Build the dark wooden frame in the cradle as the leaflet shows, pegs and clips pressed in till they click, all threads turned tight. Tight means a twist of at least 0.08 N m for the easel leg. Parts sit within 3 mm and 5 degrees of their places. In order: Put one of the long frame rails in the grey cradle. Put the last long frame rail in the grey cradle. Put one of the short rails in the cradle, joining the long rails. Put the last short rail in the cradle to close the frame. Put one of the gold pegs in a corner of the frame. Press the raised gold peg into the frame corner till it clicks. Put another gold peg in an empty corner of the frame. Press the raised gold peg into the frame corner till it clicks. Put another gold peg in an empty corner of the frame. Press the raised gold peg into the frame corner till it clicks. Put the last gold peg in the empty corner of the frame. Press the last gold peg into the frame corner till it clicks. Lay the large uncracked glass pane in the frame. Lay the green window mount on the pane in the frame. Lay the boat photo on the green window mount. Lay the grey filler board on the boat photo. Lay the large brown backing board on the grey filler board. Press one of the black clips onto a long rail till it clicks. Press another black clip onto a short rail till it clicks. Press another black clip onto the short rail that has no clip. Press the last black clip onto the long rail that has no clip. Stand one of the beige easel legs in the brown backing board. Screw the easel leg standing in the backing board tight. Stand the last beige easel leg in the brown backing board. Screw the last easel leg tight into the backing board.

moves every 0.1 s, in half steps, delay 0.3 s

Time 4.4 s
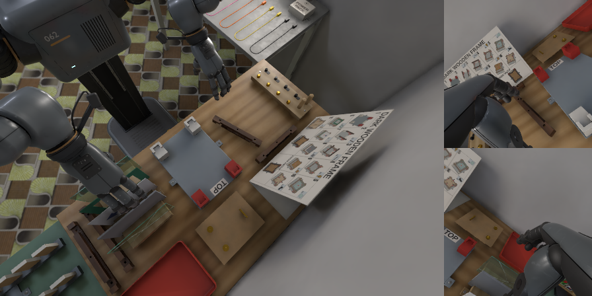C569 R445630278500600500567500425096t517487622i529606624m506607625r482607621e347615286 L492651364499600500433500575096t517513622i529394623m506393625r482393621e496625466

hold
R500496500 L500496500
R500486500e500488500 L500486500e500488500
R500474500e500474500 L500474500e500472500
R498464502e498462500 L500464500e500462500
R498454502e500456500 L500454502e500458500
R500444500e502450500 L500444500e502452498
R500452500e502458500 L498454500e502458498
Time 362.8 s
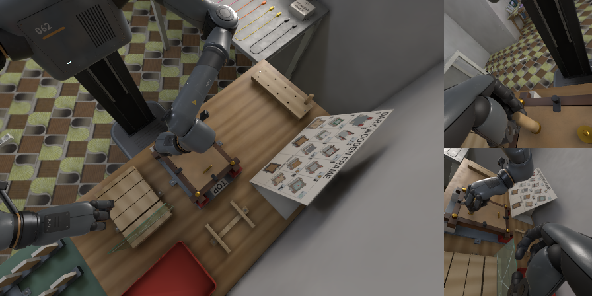C569 R426643259501600500598499522009t517528608i525564609m506544575r487540566e323588288 L463676315498600499598501478000t508456619i524443624m506446623r486457557e503621392

hold
L512502506i498521491
L502500502500500500500i498522490m500519489
hold
Lt513471484
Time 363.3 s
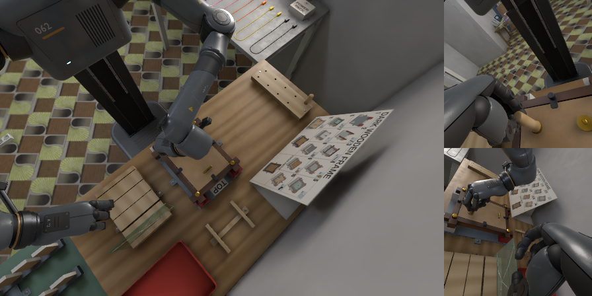C569 R426643259501600500598499522009t517528608i525564609m506544575r487540566e323588288 L463676315498600499593501464000t509455619i524443625m506446624r486457557e501621389

hold
L500500502500500500500
R502500502
hold
hold
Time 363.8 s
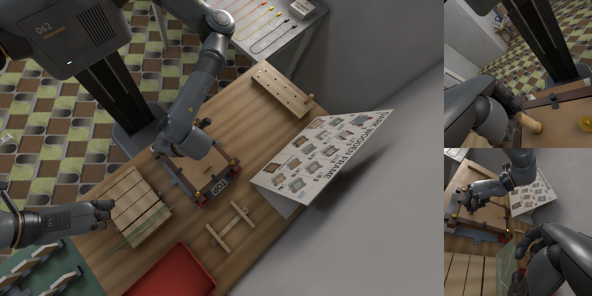C569 R427643259501600500597499522009t517528608i525564609m506544575r487540566e324588288 L462676315497600499593502464000t509455620i524445624m506446624r486457557e500622388

Lt512473483m500519489
Li499515492
Lt511477485i499513493m500516491
Lt508494495i500502498m500505496r500502504
Lt504515502i501489501m500491500r500500506
Lt506525504i501484502m500485502r500502508
L510502504t504526505i501485502r500502507
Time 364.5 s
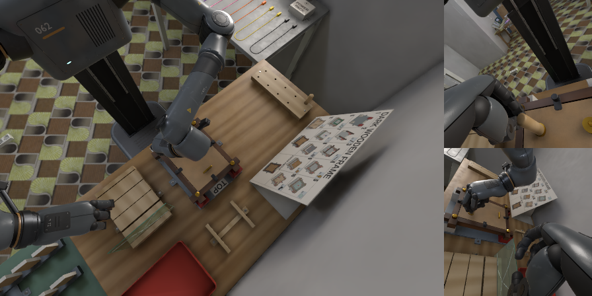C569 R427643259501600500598499522009t517528608i525564609m506544575r487540566e324588288 L461676315496600499593503463000t511452618i524450623m506445625r486457557e500622388

Lt507522504m500493501r500501504
Lt504510503r500500502
Lt501499501m500501499
Lt499494500
hold
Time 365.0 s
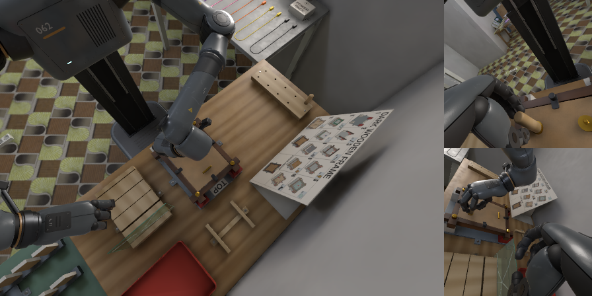C569 R427643259501600500597499522009t517528608i525564609m506544575r487540566e324588288 L462676315497600499593503463028t517477622i525434624m506431626r487460566e500622388

Lt499496500m500501500
hold
hold
L506490502500498498500t499499501m500501499
L512480504500498496500
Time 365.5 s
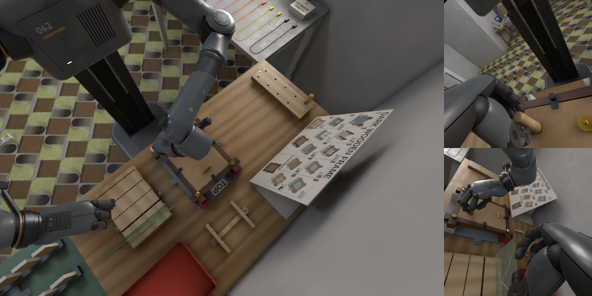C569 R427643259501600500597499522009t517528608i525564609m506544575r487540566e324588288 L462676315497600499593502464026t518475623i525433624m506432625r487459567e500622388

L510468504
L504460502
L500460502
L498466500
L498480500
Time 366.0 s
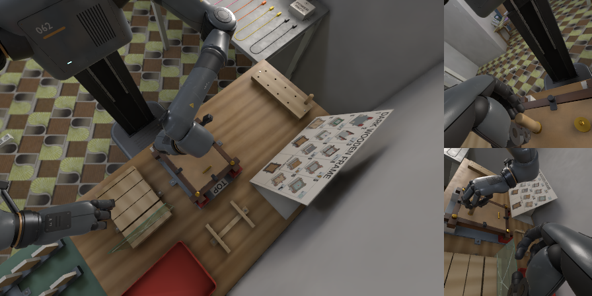C569 R427643259501600500598499522009t517528608i525564609m506544575r487540566e324588288 L464672316499600499593501465024t517474624i525433624m506433624r487459567e501620389

L500492500
hold
hold
L500478500t500503500i500497500m500497500
L504456502500498500500t500508500i501492500m500492500
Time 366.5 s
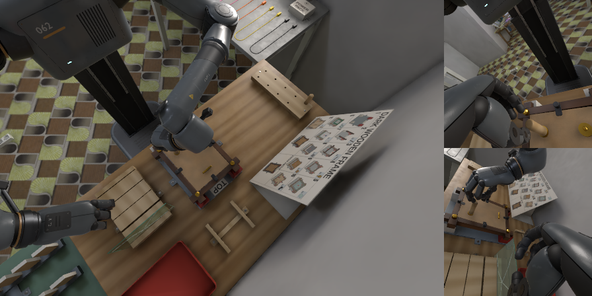C569 R427643259501600500598499522009t517528608i525564609m506544575r487540566e324588288 L464665316499600499593501464024t516473624i525433624m506433624r487459567e502617389

L528448514500484500500t500510500i501491500m500490500e520470528
L556456528500470500500
L580478538500460500500
L594504544500454502500
L596516544500452502500i500499500
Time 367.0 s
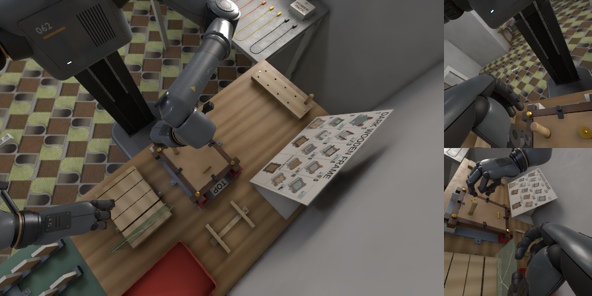C569 R427643259501600500598499522009t517528608i525564609m506544575r487540566e324588288 L467658317499600499595500469037t516480624i526426624m506427624r487459567e504613392

L596518544502450500500e518492586
L594516544502452500500
L596516544500452500500
L596516544500452500500
L596518546500450500500
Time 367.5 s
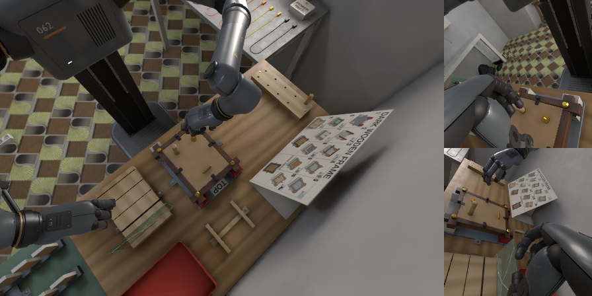C569 R427643259501600500597499522009t517528608i525564609m506544575r487540566e324588288 L491658328499600499599501512044t516484624i526423624m506423624r487459567e511612414

L596518546500452500500e496482562
L594516544500452500500
L596516544500450500500
L594518544500452500500
L596516546502452500500
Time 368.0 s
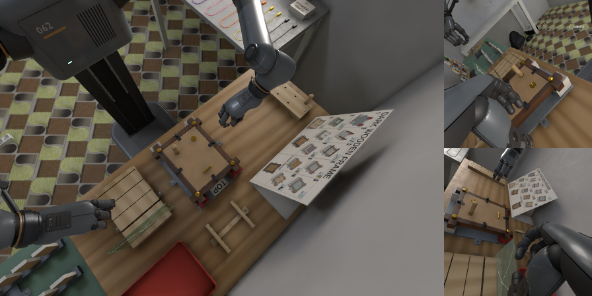C569 R427643259501600500598499522009t517528608i525564609m506544575r487540566e324588288 L517662341499600500584501555044t516484624i526423624m506423624r487459567e511609433

L596516544502452500500
L594516544500452498500
L594518544500452498500e496494516
L592516544500452500500e496494512
L594516544500450500500e498500506
